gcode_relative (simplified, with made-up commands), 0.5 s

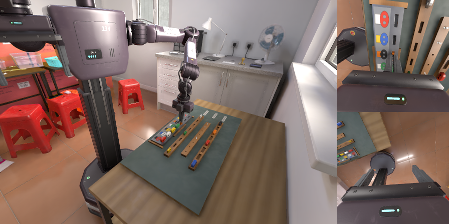R 373 -239 421, 0 0 -100, 0 -100 0, 110. L 349 313 55, 0 0 -100, 97 26 0, 3. Base. Camera 841 -242 536, -64 58 -50, 66 75 3

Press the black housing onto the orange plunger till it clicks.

T2 G91 G1 X0.0 Y0.0 Z2.1 A0.0 B0.0 C0.0 S12.6
